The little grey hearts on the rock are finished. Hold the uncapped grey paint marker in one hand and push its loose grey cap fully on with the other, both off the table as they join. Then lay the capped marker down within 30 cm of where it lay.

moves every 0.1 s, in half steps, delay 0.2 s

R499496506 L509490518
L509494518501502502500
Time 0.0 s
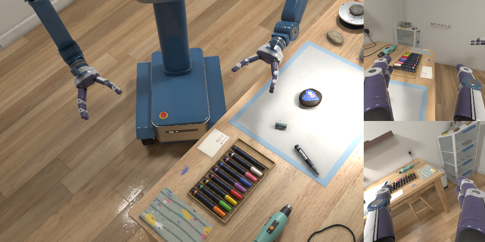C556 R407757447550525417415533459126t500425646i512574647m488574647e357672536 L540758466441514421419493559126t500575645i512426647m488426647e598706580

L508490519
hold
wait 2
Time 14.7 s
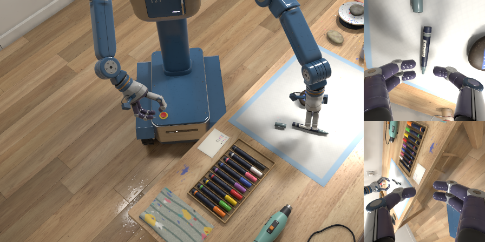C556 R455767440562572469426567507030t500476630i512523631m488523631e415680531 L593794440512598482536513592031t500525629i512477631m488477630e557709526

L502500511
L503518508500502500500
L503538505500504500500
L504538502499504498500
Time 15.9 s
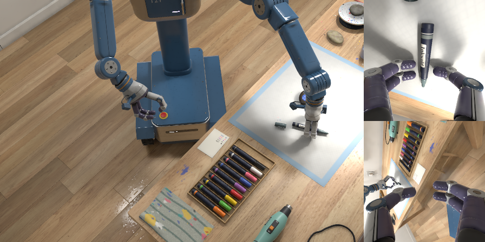C556 R455767439562572469426567507030t500476630i512523631m488523631e415680531 L594806438511598482539513591031t500525629i512477631m488477630e557719522

hold
L499498513
L499498513
Lt500496500i500505500m500505500
hold
Lt500496500i500505500
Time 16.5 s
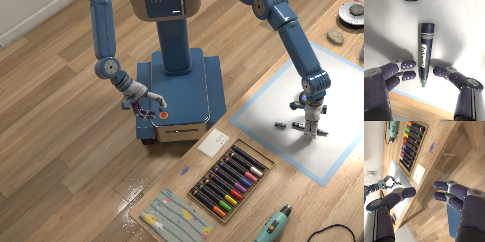C556 R455767439562572469426567507030t500476630i512523631m488523631e415680531 L594806438511598481539513591031t500525629i512477631m488477630e557719522

Lt500497500i500505500m500505500
Lt500497500i500505500m500505500
Lt500497500i500505500
Lt500497500i500505500m500505500
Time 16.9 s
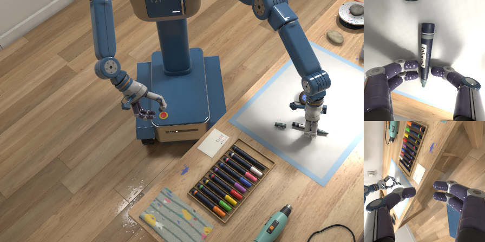C556 R455767439562572469426567507030t500476630i512523631m488523631e415680531 L594806438511598481539513591021t500520629i512482631m488482630e557719522

Lt500496500i500505500m500505501
Lt500496500i500505500
L499498513t500500499i500501499m500500499
Lt500495497i500505497m500504497
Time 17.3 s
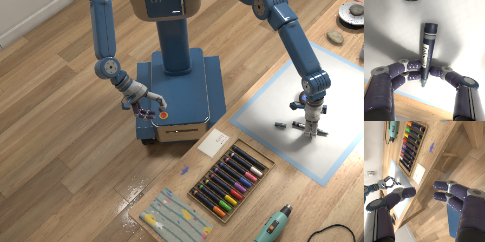C556 R455767439562572469426567507030t500476630i512523631m488523631e415680531 L594806438511598481539513591013t500517630i512487631m488487631e557719522

L500500514t500490493i500509494m500508494
Lt500486491i500511493m500510494
Lt500488493
Lt500487494i500512494m500511495
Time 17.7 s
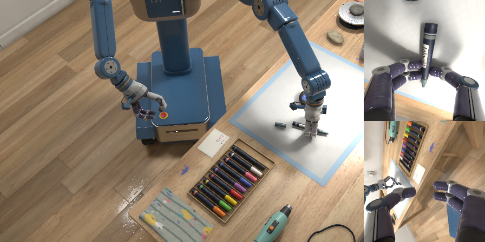C556 R455767439562572469426567507030t500476630i512523631m488523631e415680531 L594806438511598481539513591011t500516629i512488631m488488630e557720522

Lm500511494
L499498513
hold
hold
hold
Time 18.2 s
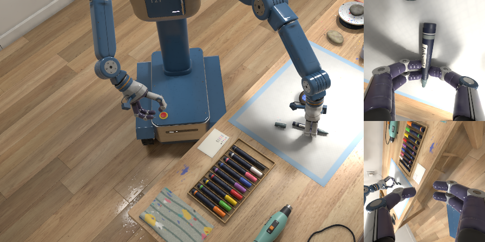C556 R455767440562572469426567507030t500476630i512523631m488523631e415680531 L594806438511598481539513591010t500515629i512488631m488488630e557720522

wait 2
L497492514
L495484515
R499496503 L489474517
R499494503 L480462520500498500500
L461452521502490506500
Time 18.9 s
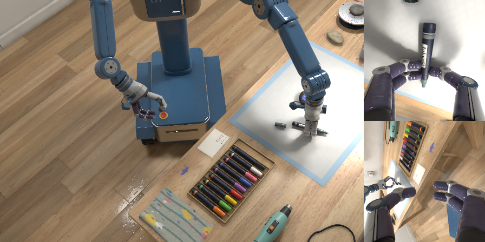C556 R455767439562572469426567507030t500476630i512523631m488523631e415680531 L594805438511598482539513591010t500515629i512488631m488488630e557718522

R501494504 L441448520503478512500
L419448520507468522500
R499496503501500502500 L409452519510460527500
R501496504 L403458516512460526500
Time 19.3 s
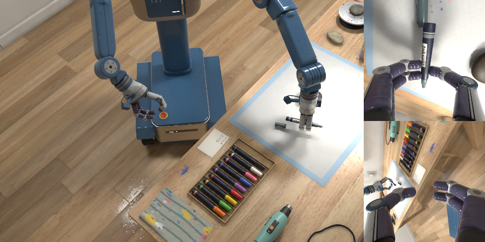C556 R455767439562572469426567507030t500476630i512523631m488523631e415680531 L585797440508598483532514594010t500515629i512489631m488488630e555708525

R501496504 L396462513512462526500
R501494504 L393468513514464524500
R499494503500502500500 L395472512514464522500
L395474512514466522500
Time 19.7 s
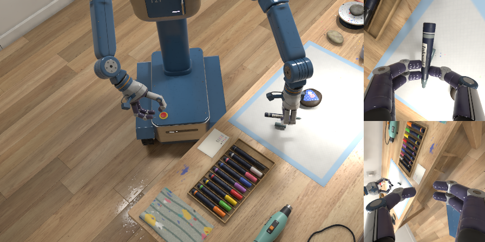C556 R455766439561573470425566507030t500476630i512523631m488523631e415680531 L564788442494599491502510600010t500515629i512489631m488488630e548701525

R501496504 L395476512516468521500
R501494504 L394480510515470519500
R499494503 L390480510517470518500
R499494503500500500500 L391482509518470520500
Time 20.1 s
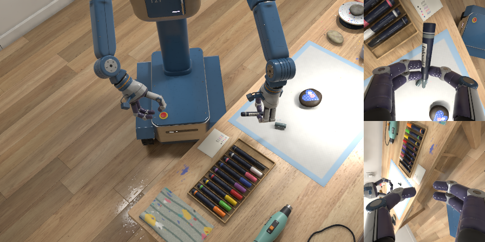C556 R455766439561573469425566508030t500476630i512523631m488523631e416680531 L542782443481598498477497597010t500515629i512489631m488488630e539697524

L390484510519468518500
R501496504 L390486510521468517500
R501494504501500502500 L391486509521470517500
R499494503 L390486510523470516500
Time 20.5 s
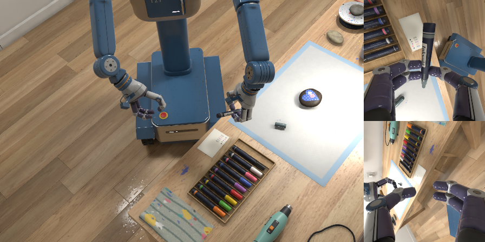C556 R455765438561573469425566508030t500476630i512523631m488523631e415680531 L518779444469595505456481588010t500515629i512489631m488488630e529696522

L391488512523470516500
R501496504 L389488513525468517500
L389490513531466518500
R501494504 L397492515535466517500
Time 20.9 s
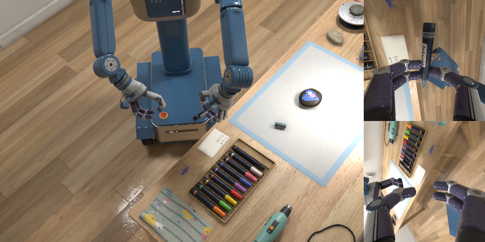C556 R454764438560574469424565509030t500476630i512523631m488523631e415680531 L495776445458590512441463572010t500515629i512489631m488488630e518698520

L405496519537466516500
R499496503498502501500 L421498521530474513500
R499494503 L437498520521482510500
R501494504501500502500 L457496519512490507500
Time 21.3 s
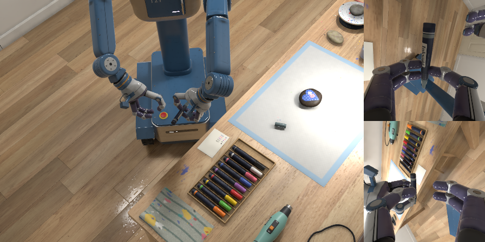C556 R454764438560574469424565509030t500476630i512523631m488523631e415680531 L473774446445581521431442543010t500515629i512489631m488488630e510705517

L472498519
L487498516
hold
Lt500488493i500512493m500512493
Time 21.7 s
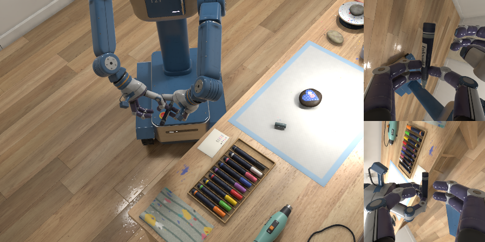C556 R454763438559575469424564509030t500476630i512523631m488523631e416680532 L463774447439576524431435531010t500515629i512489631m488488630e506708516

hold
R502500503
R507510500501502497500 L500502514
R513520498503504498500 L500502514500500500500
R517526496503506498500
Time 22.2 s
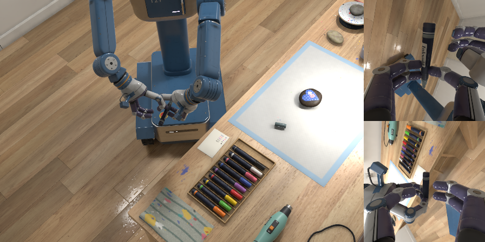C556 R454763438559575469424564509030t500476630i512523631m488523631e416680531 L462773447439576524431435531010t500515629i512489631m488488630e506708516

R517526496503506498500
R518524498
R518522498
R512512500
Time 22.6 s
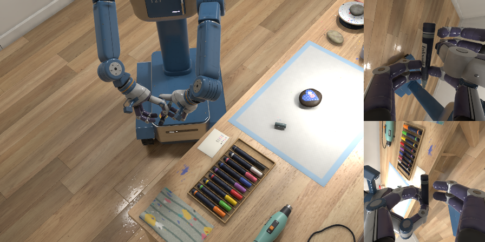C556 R457769436559575469425565514030t500476630i512523631m488523631e418683529 L462774447439576523431435532010t500515629i512489631m488488630e506708516

R505502504
hold
hold
hold
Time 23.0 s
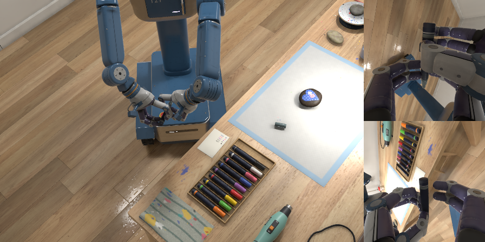C556 R460772435559575469425565515030t500476630i512523631m488523631e420685527 L462774447439576523431435532010t500515629i512489631m488488630e506708516

Rt500504500i500495500m500495500
hold
Ri500495500m500495500
Rt500503500i500495500m500495500
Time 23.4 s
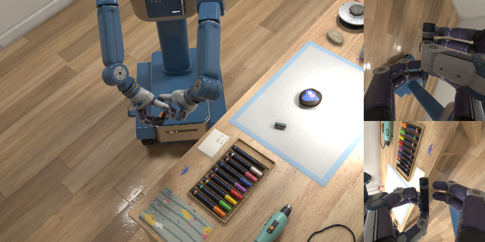C556 R460772435559575469425565515026t500478630i512521631m488521631e420685527 L462774447439576523431435531010t500515629i512489631m488488630e506708516

Ri500495500m500495500
Rt500503500i500495500m500495500
Rt500503500i500495500m500495500
Rt500504500i500495500m500495500
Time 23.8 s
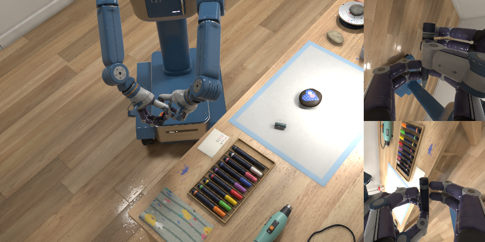C556 R460772435559575469425565515017t500481630i512516631m488516631e420685527 L462774447439576523431435531010t500515629i512489631m488488630e506708516

Rt500499500i500499500m500499500
Rt500504497i500496498m500496498
Rt500510493i500493495m500492495
Rt500514491i500490493m500489493
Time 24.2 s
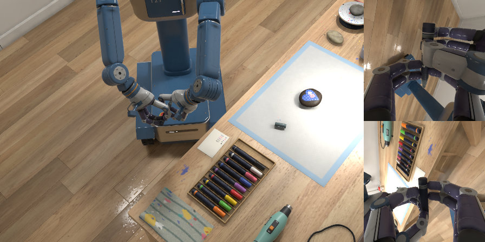C556 R459772435559575469425565515014t500482630i512513631m488513631e420685527 L462773447439576523431435532010t500515629i512489631m488488630e506708516

Ri500490494m500490494
Ri500489495m500489495
Rt500512494
hold
Rm500489494
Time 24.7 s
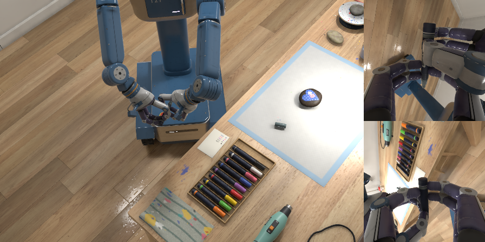C556 R460772435559575469425565515010t500485628i512512630m488512630e420685527 L462773447439576523431435532010t500515629i512489631m488488630e506708516

Lt500494497i500507496m500507496
Lt500500501i500501500m500501500
Lt500502500i500498500m500498500
Lt500504500i500496500m500495500
Lt500510500i500489499m500489499
